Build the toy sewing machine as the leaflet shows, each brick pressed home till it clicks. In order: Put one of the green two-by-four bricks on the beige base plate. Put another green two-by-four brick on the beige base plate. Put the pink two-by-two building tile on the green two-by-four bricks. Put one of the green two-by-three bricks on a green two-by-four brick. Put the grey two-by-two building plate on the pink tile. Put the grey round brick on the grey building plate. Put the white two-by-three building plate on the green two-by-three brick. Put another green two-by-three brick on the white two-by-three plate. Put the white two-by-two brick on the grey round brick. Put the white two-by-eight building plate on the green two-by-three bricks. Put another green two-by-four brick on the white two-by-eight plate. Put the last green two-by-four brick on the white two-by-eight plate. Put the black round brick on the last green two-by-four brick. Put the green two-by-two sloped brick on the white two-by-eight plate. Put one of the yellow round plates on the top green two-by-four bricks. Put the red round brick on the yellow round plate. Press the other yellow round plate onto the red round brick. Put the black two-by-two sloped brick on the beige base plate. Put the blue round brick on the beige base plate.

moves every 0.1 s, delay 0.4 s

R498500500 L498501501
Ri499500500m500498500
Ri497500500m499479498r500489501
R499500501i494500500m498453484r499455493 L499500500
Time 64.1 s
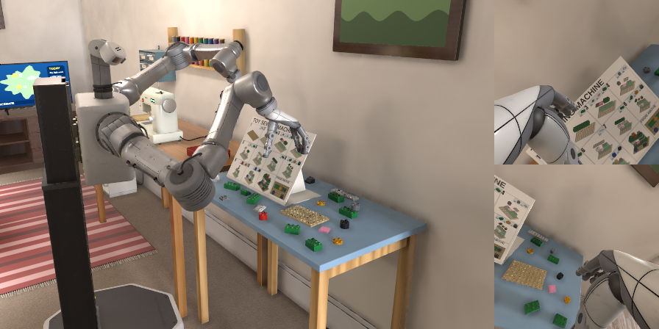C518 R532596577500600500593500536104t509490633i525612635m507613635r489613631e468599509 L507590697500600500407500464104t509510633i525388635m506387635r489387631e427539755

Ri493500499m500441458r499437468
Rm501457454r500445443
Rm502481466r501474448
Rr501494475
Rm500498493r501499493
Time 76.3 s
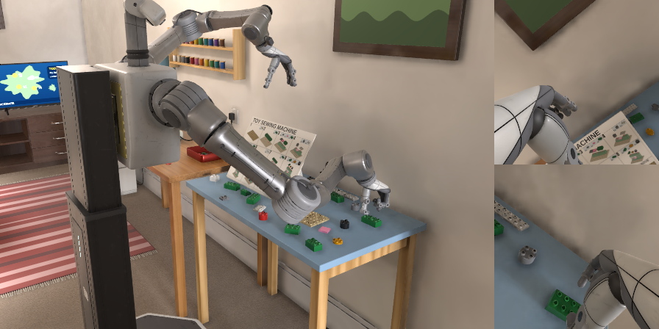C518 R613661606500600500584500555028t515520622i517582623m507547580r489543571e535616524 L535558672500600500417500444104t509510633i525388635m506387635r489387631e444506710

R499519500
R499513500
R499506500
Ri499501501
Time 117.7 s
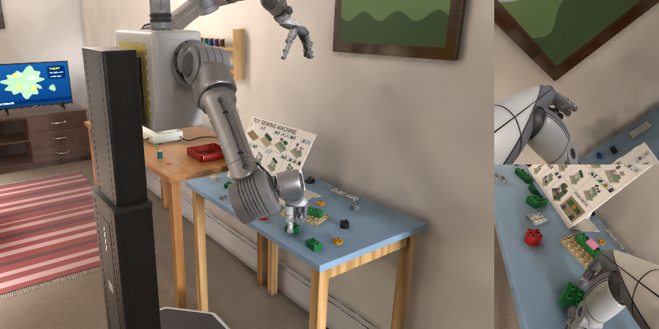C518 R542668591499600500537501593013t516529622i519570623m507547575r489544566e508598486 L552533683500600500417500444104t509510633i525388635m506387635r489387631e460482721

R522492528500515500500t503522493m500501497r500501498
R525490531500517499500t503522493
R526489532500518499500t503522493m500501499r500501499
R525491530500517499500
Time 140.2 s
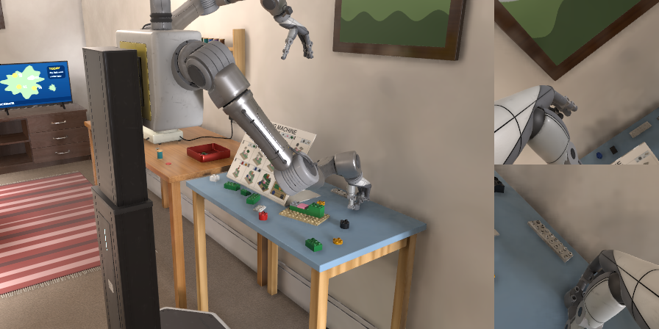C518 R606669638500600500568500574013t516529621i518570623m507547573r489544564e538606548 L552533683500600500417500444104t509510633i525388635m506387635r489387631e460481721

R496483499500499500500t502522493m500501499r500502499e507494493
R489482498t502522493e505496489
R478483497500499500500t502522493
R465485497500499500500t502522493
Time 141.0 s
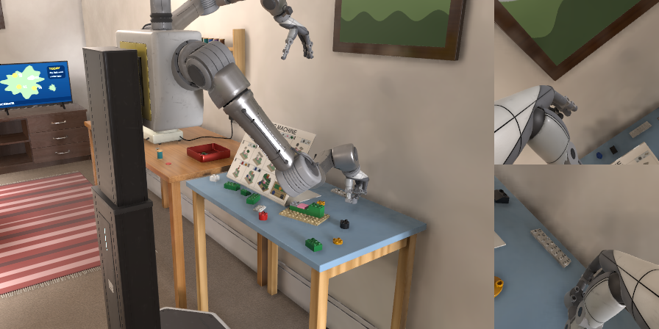C518 R602662637500600500567500574014t516529621i518570623m507548568r489547560e538605544 L552533683500600500417500444104t509510633i525388635m506387635r489387631e460481721

R445492496t502522493
R446493496499498500500t502522493
R449495497499498500500t502522493
R455498497500498501500t502522493
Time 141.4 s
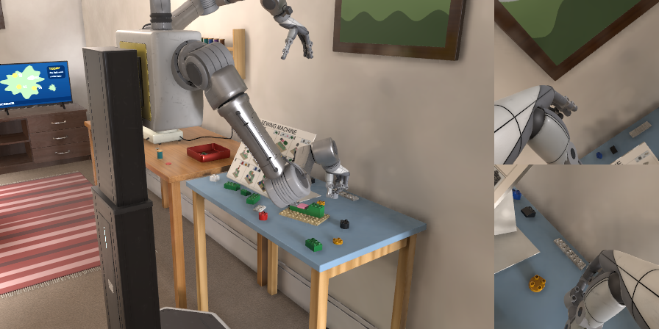C518 R582656636501600500565499576014t516529621i518570623m507548568r489547560e529611536 L552533683500600500417500444104t509510633i525388635m506387635r489387631e460481721

R464503497500498501500t502522493
R473509497t502522493e489503496
R482513499t502522493
R492513500t502522493
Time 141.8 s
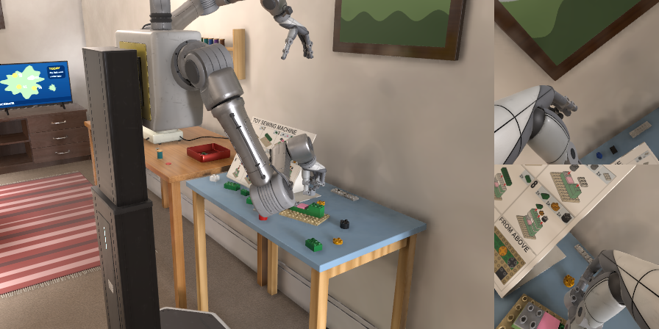C518 R561653634501600500563499578014t516529621i518570623m507548568r489547560e519616531 L552533683500600500417500444104t509510633i525388635m506387635r489387631e460481721

R497510500t502522493
Rt502522493
Rt502522493
R500501499t502522493
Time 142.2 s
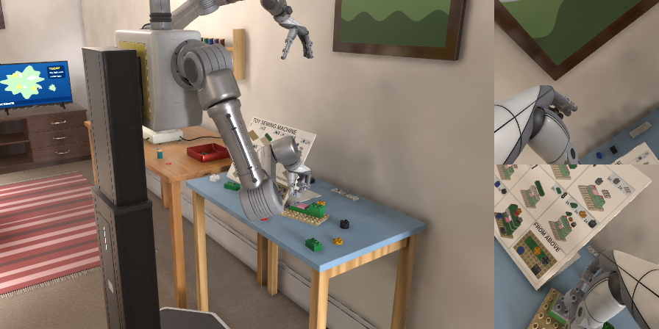C518 R549655633501600500562500579014t516529621i518570623m507548568r489547560e513618528 L552533683500600500417500444104t509510633i525388635m506387635r489387631e460481721

Rt502522493
R500503499t502522493
R501507500500499500500t502522493
R501508500t502522493
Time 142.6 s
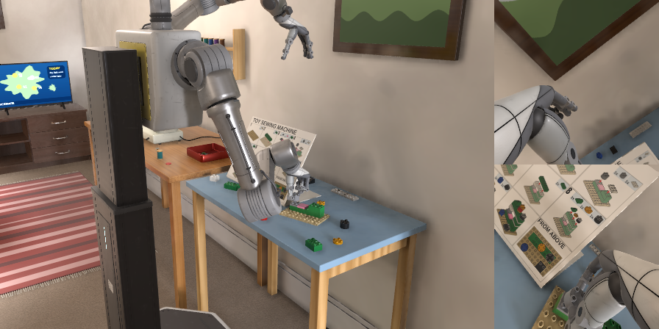C518 R549658633500600500562500579014t516529621i518570623m507548568r489547560e512618528 L552533683500600500417500444104t509510633i525388635m506387635r489387631e460481721

R500505500t502522493
R499503500t502522493
R499503500t502522493
R500504499t502522493
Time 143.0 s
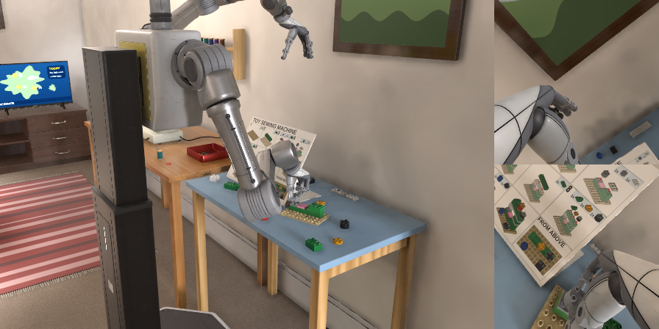C518 R549659633500600499561500579014t516529621i518570623m507548568r489547560e512618528 L552533683500600500417500444104t509510633i525388635m506387635r489387631e460481721

R500505499t502522493
R499507499t502522493
R499508500t502522493
R499510500t501522494
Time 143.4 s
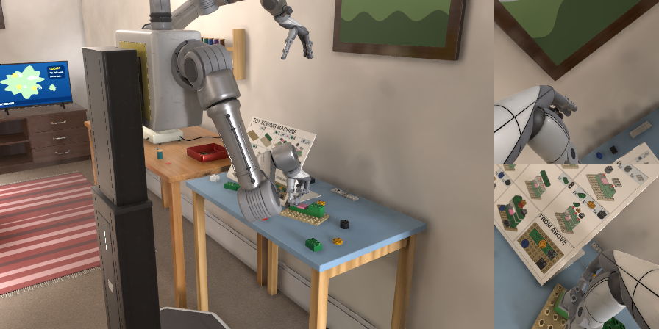C518 R549660633500600500561500579014t516529621i518570623m507548568r489547560e511618528 L552533683500600500417500444104t509510633i525388635m506387635r489387631e460481721

R499510499t501522494
R499510499t502522494i504480492
Rt502522494
Rt502522494i504479491
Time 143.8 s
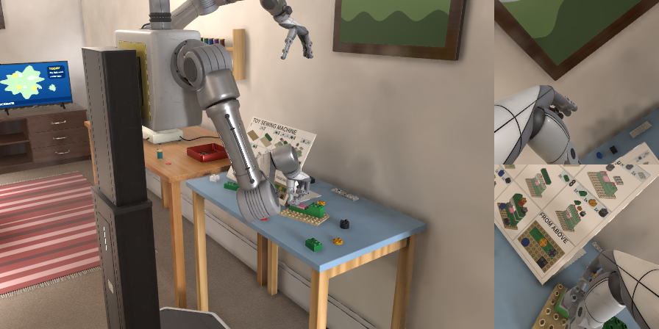C518 R549662633500600500561500579014t516529621i518570622m507548568r489547560e511618528 L552533683500600500417500444104t509510633i525388635m506387635r489387631e460481721

Rt502522494i502479491
Rt501522495
Rt501522495
R499507498t501511498i501489496
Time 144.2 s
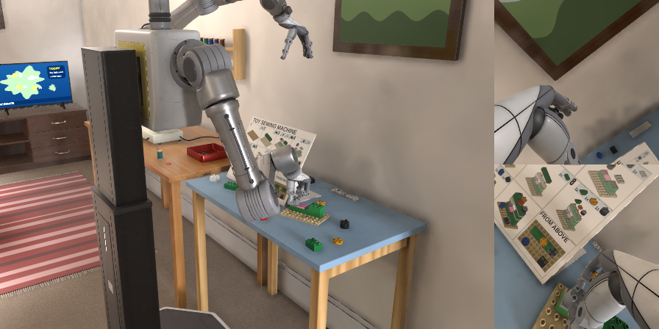C518 R549662633501600500561499579014t516529620i520570622m507548568r489547560e511618528 L551533683500600500417500444104t509510633i525388635m506387635r489387631e461482721

R500504498t500500499i503499500
R500502498i502500500
R500500499t500499500i502500500
R499494499i501500500
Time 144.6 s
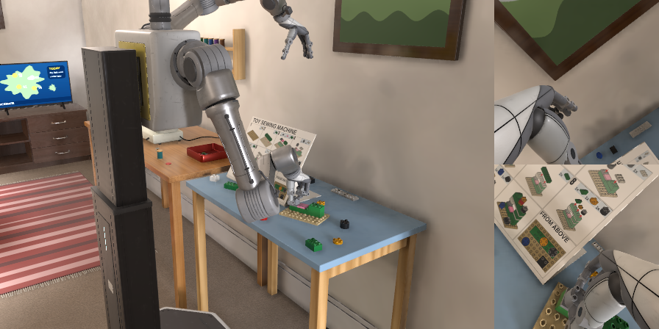C518 R549662633500600500561500579014t516529620i520570622m507548568r489547560e511618528 L552533683500600500417500444104t509510633i525388635m506387635r489387631e461482721

R499487499t500499500i501501500
R499481500501497499500t499496500i500505500m500500501
R499478500501492500500t499492502i498510501m500499506r500498505
R498477500500487501500i496509501
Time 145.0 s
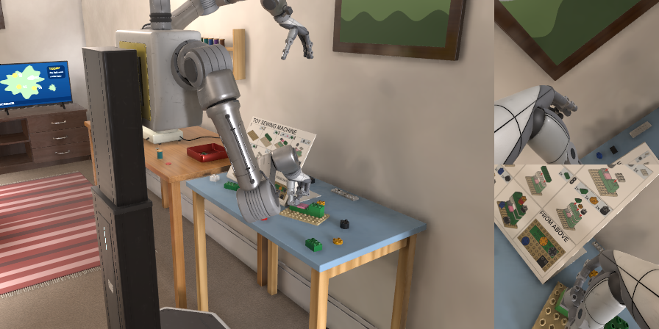C518 R549662633500600500561500579017t516527620i523571622m507548568r489547560e511618528 L552533683500600500417500444104t509510633i525388635m506387635r489387631e460482721

R497477500500483501500t499497502m500500507r500499506
R494477500500481501500i496502500m500500506r500499506
R491478501500480501500i496500500m500500506r500499505
R487480501500480501500r500498504
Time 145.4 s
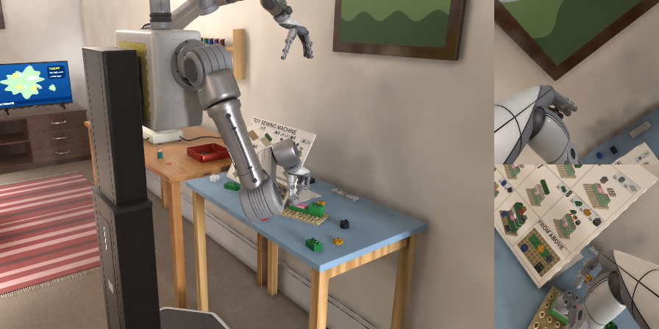C518 R549655633501600501557499582023t515523621i523576623m507548570r489547561e514617527 L552533683500600500417500444104t509510633i525388635m506387635r489387631e460481721

R483482502501480501500r500499502
R480485503501480502500
R478489504500480502500
R476493504500480501500
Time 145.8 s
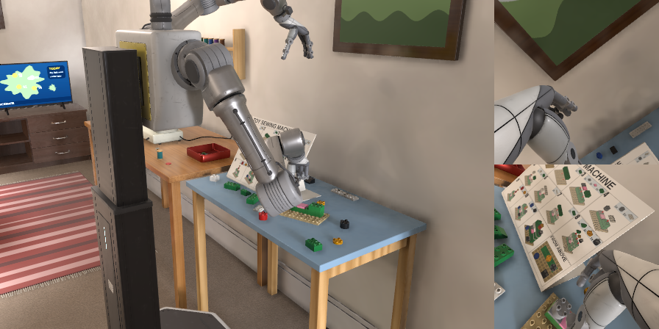C518 R547646633500600500535500594029t515520623i518582623m507547578r489544569e526610524 L552533683500600500417500444104t509510633i525388635m506387635r489387631e460481721

R475496504500480501500
R474499503500480502500
R474501504500480502500
R475504504499480501500
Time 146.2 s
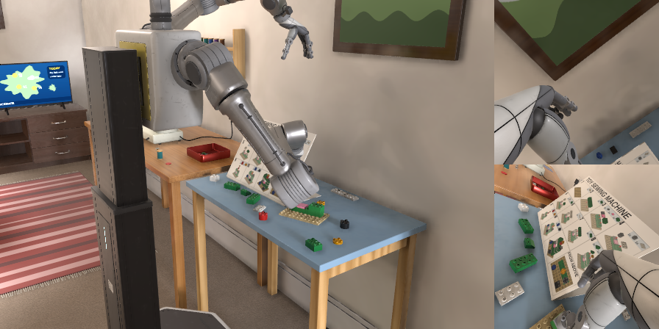C518 R540639634499600501507500600028t515520623i516581623m507547580r489543571e535603523 L552533683500600500417500444104t509510633i525388635m506387635r489387631e460481721

R475507504499480501500
R477511504500480502500
R479514504500480502500
R482518503500480501500
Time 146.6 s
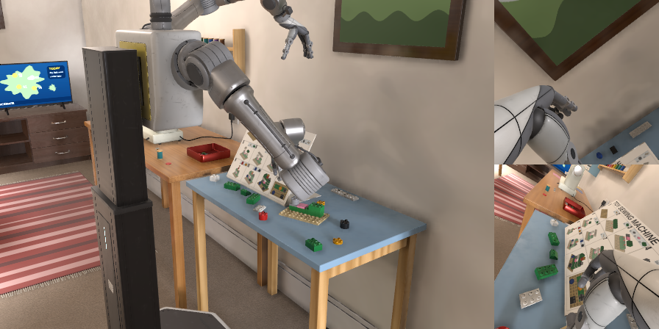C518 R530638636497600500479499598028t515520623i516581623m507547580r489543571e541599525 L552533683500600500417500444104t509510633i525388635m506387635r489387631e460481721

R485521502499480501500
R489523502499480501500
R492523501499480501500
R495523501500482501500
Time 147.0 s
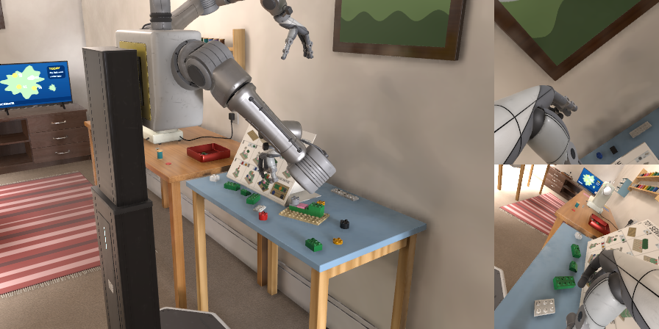C518 R521642638496600498453500588028t515520623i516581623m507547580r489543571e546596531 L552533683500600500417500444104t509510633i525388635m506387635r489387631e460481721

R497522500500483501500
R498520500500485500500
R499516500499488500500
R499513500499491500500
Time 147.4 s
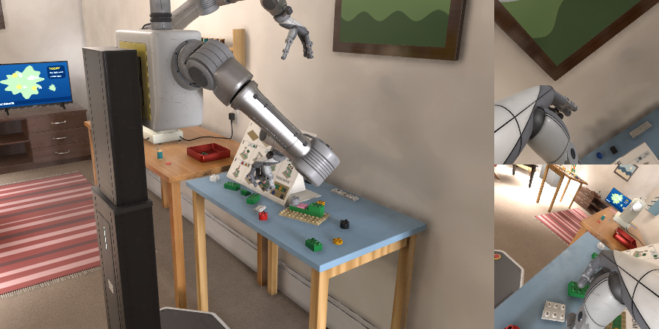C518 R516651638496600496430500571028t515520623i516581623m507547580r489543571e550594539 L552533683500600500417500444104t509510633i525388635m506387635r489387631e460481721

R500511499500495500500
R500508499500498500500
hold
R499502500
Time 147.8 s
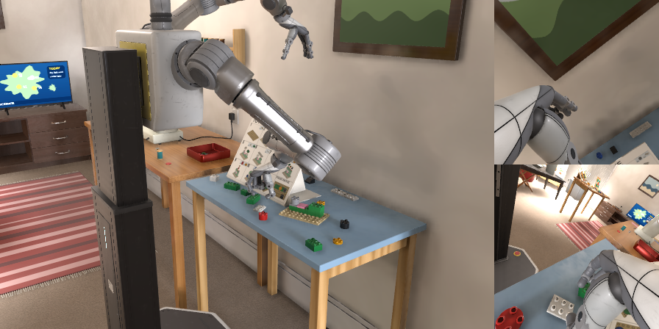C518 R516659638497600495416500554028t515520623i516581623m507547580r489543571e552592546 L552533683500600500417500444104t509510633i525388635m506387635r489387631e460481721

R499501500
hold
R498504499t500502500i500496500
R497510499t501503500i501495500
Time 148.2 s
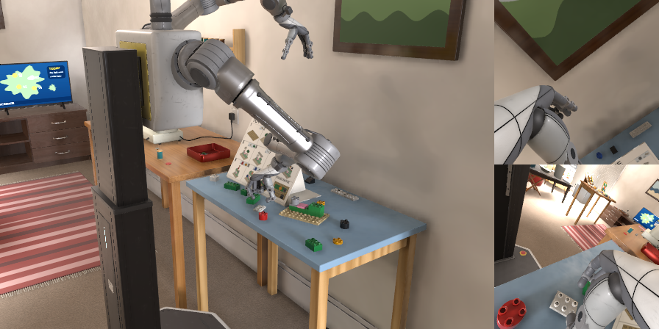C518 R516662638496600494414500550028t515520623i516581623m507547580r489543571e552593547 L552533683500600500417500444104t509510633i525388635m506387635r489387631e460481721

R496516499i501495500
R497518500t501503500i501495500
R498517500t501504500i501495500
R499513499t501505500i500495500
R499508499t501505500i500495500
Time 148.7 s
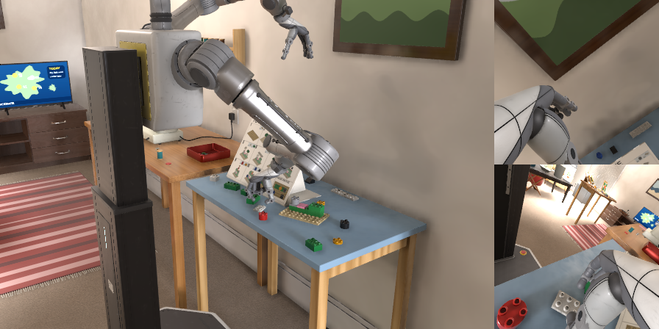C518 R515665638497600494414500550024t515522623i517578623m507547580r489543571e551594548 L552533683500600500417500444104t509510633i525388635m506387635r489387631e460481721

Rt501505500i500495500
Rt500501500i500499500
Rt500504499i500497499m500500499r500500499
Rt500505498i500496498m500500496r500500497
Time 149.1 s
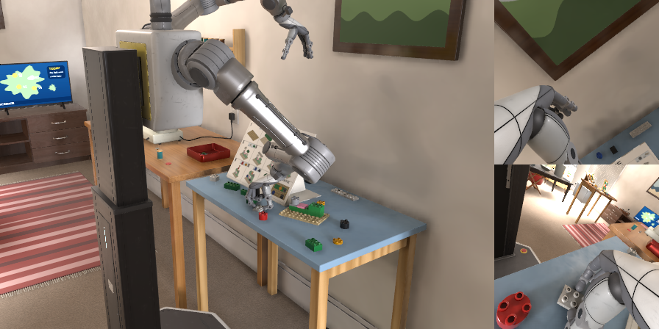C518 R515671638496600494414500551017t516527622i518572623m507547580r489543571e549596548 L552533683500600500417500444104t509510633i525388635m506387635r489387631e460481721

Rt501506499i501495499
Rt500505499m500500497r500500497
R500500499t500505499m500500497r500500497
R500499499
R500496500t500505499m500500497r500501498
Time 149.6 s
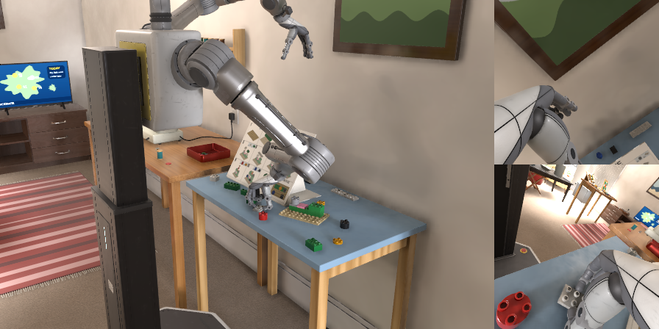C518 R515671638496600494414500551015t516528622i518571623m507547579r489543570e549596549 L552533683500600500417500444104t509510633i525388635m506387635r489387631e460481721

R499493500
R499490499
R500487499500502499500t500506499i501494498m500500499r500501498
R502485499500507500500t500507499i501493497m500501498
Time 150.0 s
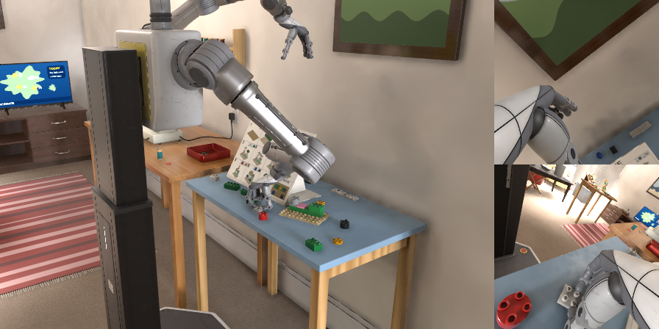C518 R515670638496600494414500551014t516529622i518570623m507547574r489543566e549596548 L552533683500600500417500444104t509510633i525388635m506387635r489387631e460481721

R505483498500512500500
R509483495500516500500t500508498i501492497m500500497r500501497
R515484494500518500500
R518487493500520500500t500508498m500501498
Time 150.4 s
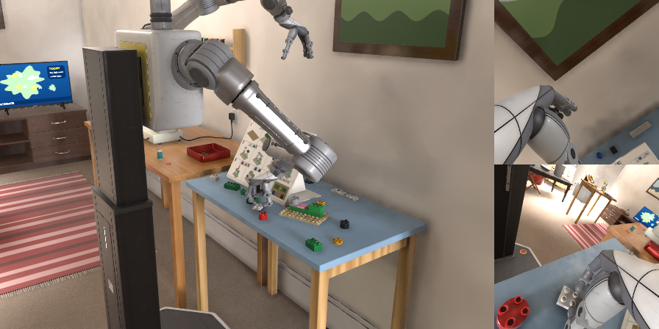C518 R515666638497600494414500551013t516529622i518570624m507547572r489545565e550595547 L552533683500600500417500444104t509510633i525388635m506387635r489387631e460481721

R521489492500520500500
R521491491500519500500
R521492492500519500500
R522493492500520499500
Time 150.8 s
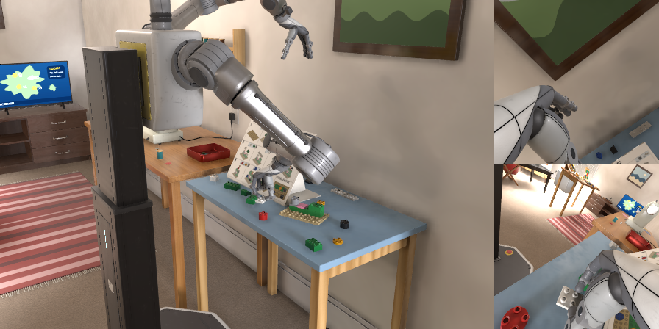C518 R519659637496600495426500568014t516529623i518570624m507548569r489546561e550594539 L552533683500600500417500444104t509510633i525388635m506387635r489387631e460481721

R522495491500520499500
R522495491500520499500
R522495492501519500500
R522495492501519500500
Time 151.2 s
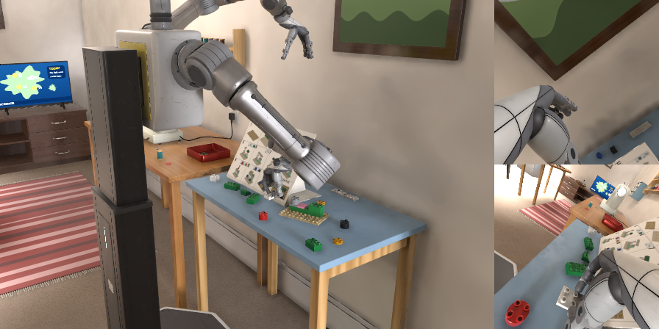C518 R527655634494600496448500585014t516529623i518570624m507549568r489546561e548594529 L552533683500600500417500444104t509510633i525388635m506387635r489387631e460481721

R522495491500519499500
R522495491499520499500
R522494492500520499500
R522495492500520500500
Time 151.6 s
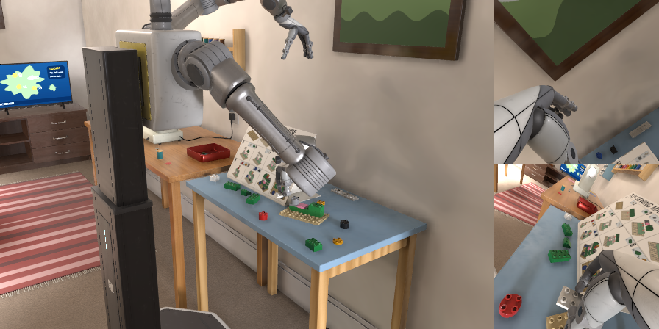C518 R537652630493600498474500597014t516529623i518570624m507549568r489546561e544595521 L552533683500600500417500444104t509510633i525388635m506387635r489387631e460481721

R522495491500519500500
R522496491500519499500
R522497492500520499500
R521499492500520499500
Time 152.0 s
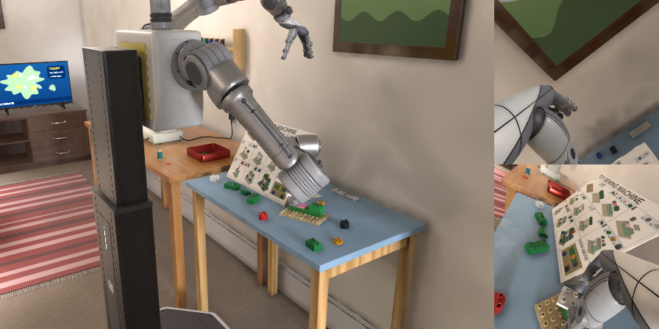C518 R545650627493600499498500600014t516529623i518570624m507549568r489546561e538598515 L552533683500600500417500444104t509510633i525388635m506387635r489387631e460481721

R522501492499519499500
R520506492499518499500
R516510494500517500500
R511513496500515499500
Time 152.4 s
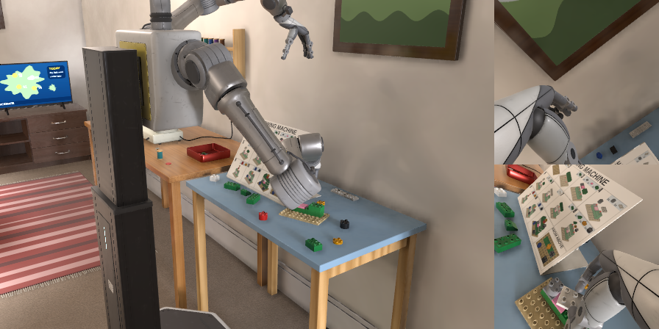C518 R556647623493600502529500596014t516529623i518570624m507549568r489546561e533601513 L552533683500600500417500444104t509510633i525388635m506387635r489387631e460481721

R505513499500512499500
R501513499499509499500
R499512500
R499510500
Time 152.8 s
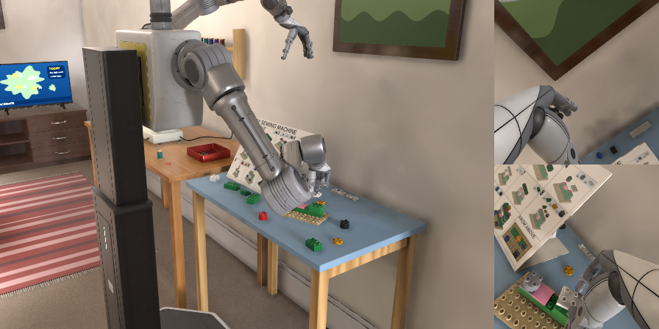C518 R564649621494600503550500586014t516529623i518570624m507549568r489546561e527605513 L552533683500600500417500444104t509510633i525388635m506387635r489387631e460481721

hold
hold
hold
R500501500502500502500
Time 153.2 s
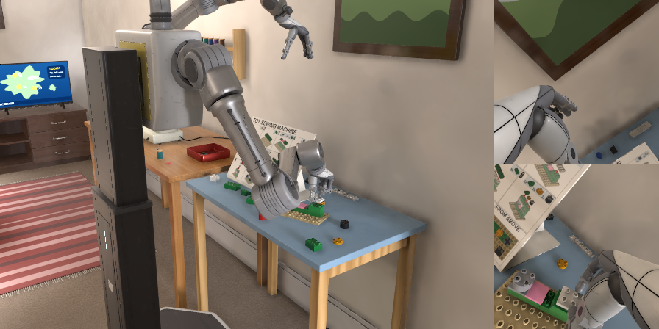C518 R566654620495600504563501577014t516529623i518570624m507549568r489546561e522610516 L552533683500600500417500444104t509510633i525388635m506387635r489387631e460481721

R500502501503499503500
R501503501504498505500
R501503501504498505500
R501503500504499504500
